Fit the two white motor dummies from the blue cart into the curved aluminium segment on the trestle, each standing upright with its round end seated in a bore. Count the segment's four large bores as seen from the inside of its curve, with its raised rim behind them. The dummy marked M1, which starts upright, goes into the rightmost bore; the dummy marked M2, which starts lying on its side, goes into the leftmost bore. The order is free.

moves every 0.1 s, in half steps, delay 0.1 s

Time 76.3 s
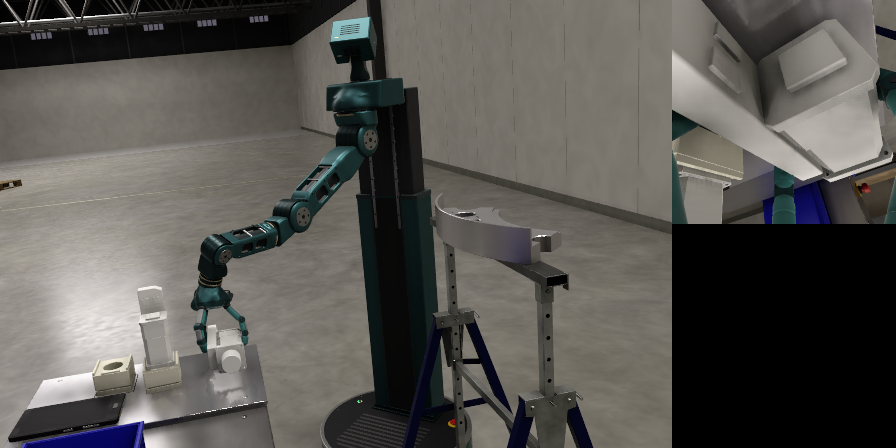C512 R408647613507593464564468431098t500448653i560535652m457525652e461582669

R499476499
hold
R501498501
hold
hold
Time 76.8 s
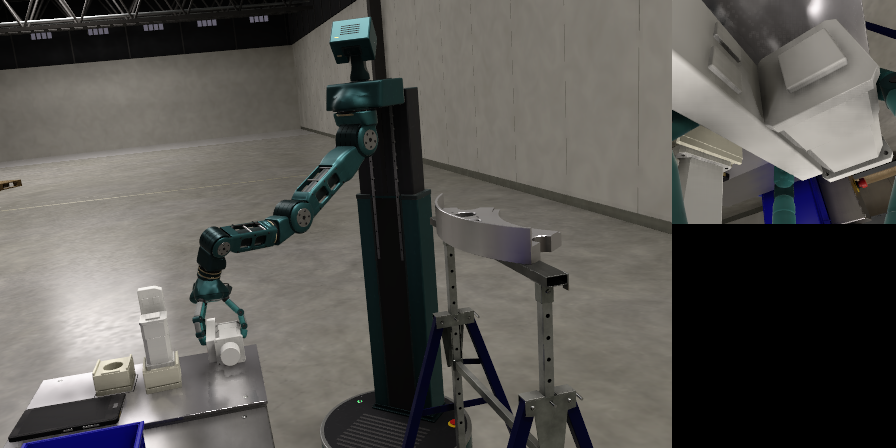C512 R408644613507593464564468431097t500448653i560535652m457525653e461583669

R510482490499504496500
R523466478497508491500
R539456460493514487500
R555458450493520481500
R568456441493524479500
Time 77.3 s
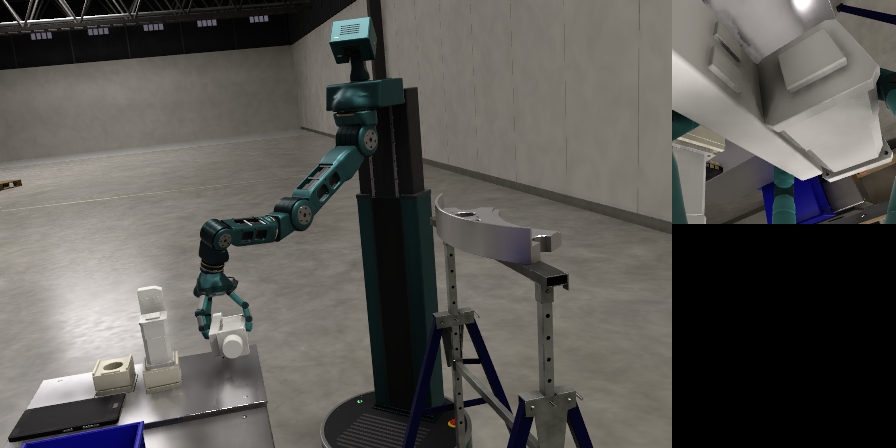C512 R414637606511591460556461427097t500448653i560535652m457525653e462580667

R577456435494524476500
R579456433492526474500
R579456435492526474500
R581458437494524476500
R581458437495524474500
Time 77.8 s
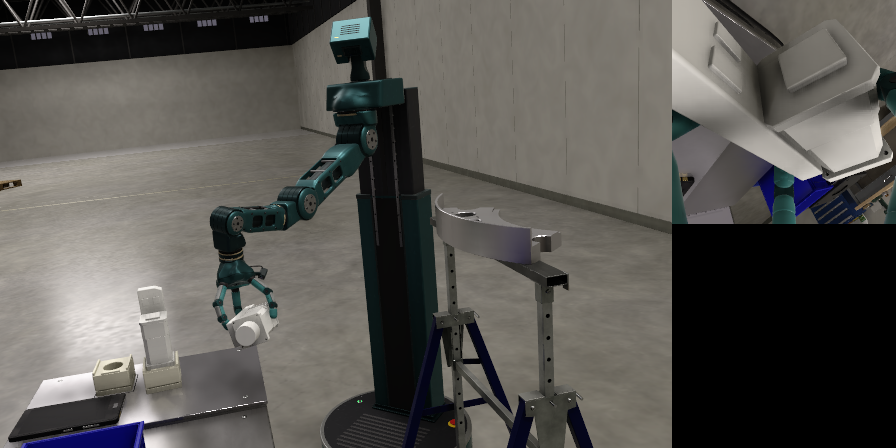C512 R437625587519584450524446419097t500448653i560535652m457525653e467569656

R582456438494524473500
R582454441492524474500
R583452443494524476500
R582448444495524474500
R582446447496522473500
